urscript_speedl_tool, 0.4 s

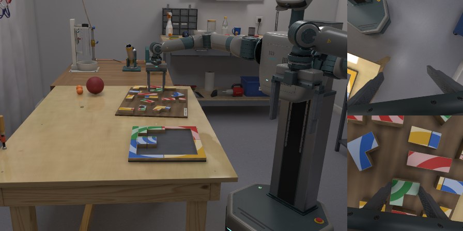R -95 584 2178, 1 100 0, -100 1 -5, 78. L 363 361 1006, 0 100 0, 58 0 -81, 128. Base. Camera 620, 1 33 94, 100 -2 0

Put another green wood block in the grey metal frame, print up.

speedl(in_tool([0.029, 0.001, -0.104, 0.00, 0.00, 0.00]), a=5) # right
rq_move(124) # right
speedl(in_tool([0.000, 0.000, 0.000, 0.00, 0.00, 0.00]), a=5) # left
rq_move(0) # left
set_base([0.000, 0.000, 0.000])
